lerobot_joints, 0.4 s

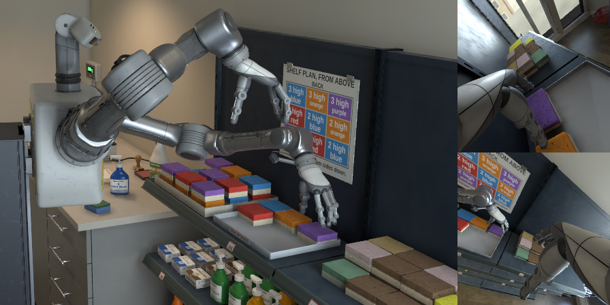R joints 143 102 -106 140 98 -77 64, 465 -316 416, 0 0 -100, 100 0 0, 104, tips 9 -10 133, 25 112 135, 7 113 135, -11 113 131. L joints 67 14 -47 69 73 -67 -24, 723 -111 74, 3 -3 -100, -19 98 -4, 104, tips 8 12 132, 24 -112 135, 7 -114 134, -11 -115 131. Torso joints 921. Base. Camera -85 -1800 733, 30 92 -25, 95 -30 3
{"right_j1.pos": 143.4, "right_j2.pos": 102.3, "right_j3.pos": -106.4, "right_j4.pos": 139.9, "right_j5.pos": 97.8, "right_j6.pos": -77.1, "right_j7.pos": 64.1, "right_grip.pos": 100, "right_thumb_x.pos": 8.8, "right_thumb_y.pos": -10.0, "right_thumb_z.pos": 133.1, "right_index_x.pos": 24.9, "right_index_y.pos": 112.2, "right_index_z.pos": 134.9, "right_middle_x.pos": 6.5, "right_middle_y.pos": 112.7, "right_middle_z.pos": 135.3, "right_ring_x.pos": -11.4, "right_ring_y.pos": 113.1, "right_ring_z.pos": 131.3, "left_j1.pos": 67.4, "left_j2.pos": 14.1, "left_j3.pos": -46.6, "left_j4.pos": 69.2, "left_j5.pos": 73.2, "left_j6.pos": -67.3, "left_j7.pos": -24.3, "left_grip.pos": 100, "left_thumb_x.pos": 8.5, "left_thumb_y.pos": 12.4, "left_thumb_z.pos": 131.7, "left_index_x.pos": 24.4, "left_index_y.pos": -112.0, "left_index_z.pos": 134.9, "left_middle_x.pos": 6.9, "left_middle_y.pos": -114.5, "left_middle_z.pos": 134.5, "left_ring_x.pos": -11.3, "left_ring_y.pos": -115.4, "left_ring_z.pos": 130.8, "t1.pos": 920.6, "forward.pos": 0.0, "left.pos": 0.0, "turn_left.pos": 0.0}

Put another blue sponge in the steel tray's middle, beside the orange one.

{"right_j1.pos": 143.5, "right_j2.pos": 102.4, "right_j3.pos": -106.4, "right_j4.pos": 139.8, "right_j5.pos": 97.8, "right_j6.pos": -77.2, "right_j7.pos": 64.0, "right_grip.pos": 100, "right_thumb_x.pos": 8.8, "right_thumb_y.pos": -9.9, "right_thumb_z.pos": 133.1, "right_index_x.pos": 24.9, "right_index_y.pos": 112.2, "right_index_z.pos": 134.9, "right_middle_x.pos": 6.5, "right_middle_y.pos": 112.7, "right_middle_z.pos": 135.4, "right_ring_x.pos": -11.4, "right_ring_y.pos": 113.0, "right_ring_z.pos": 131.4, "left_j1.pos": 62.3, "left_j2.pos": 26.1, "left_j3.pos": -44.0, "left_j4.pos": 83.0, "left_j5.pos": 76.9, "left_j6.pos": -71.6, "left_j7.pos": -24.0, "left_grip.pos": 100, "left_thumb_x.pos": 8.4, "left_thumb_y.pos": 11.8, "left_thumb_z.pos": 131.9, "left_index_x.pos": 24.6, "left_index_y.pos": -114.8, "left_index_z.pos": 132.9, "left_middle_x.pos": 6.8, "left_middle_y.pos": -114.9, "left_middle_z.pos": 134.2, "left_ring_x.pos": -11.2, "left_ring_y.pos": -114.9, "left_ring_z.pos": 131.0, "t1.pos": 919.8, "forward.pos": 0.1, "left.pos": 0.0, "turn_left.pos": 0.0}
